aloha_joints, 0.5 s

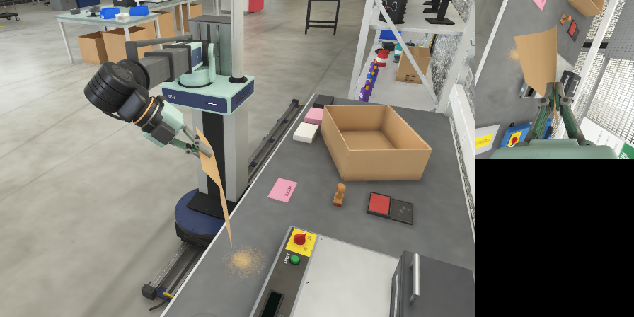R joints -22 101 215 203 46 -107 -1, 757 455 1186, -41 58 -71, -40 58 71, 1. Torso joints 689. Base. Camera 1266 773 1558, -76 -35 -55, -42 91 -1
[-0.385, 1.763, 0.215, 0.203, 0.805, -1.866, -0.020, 0.01, 0.689, 0.000, 0.000, 0.000]

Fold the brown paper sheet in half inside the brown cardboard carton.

[-0.385, 1.762, 0.215, 0.204, 0.805, -1.866, -0.020, 0.00, 0.689, 0.003, 0.000, 0.016]
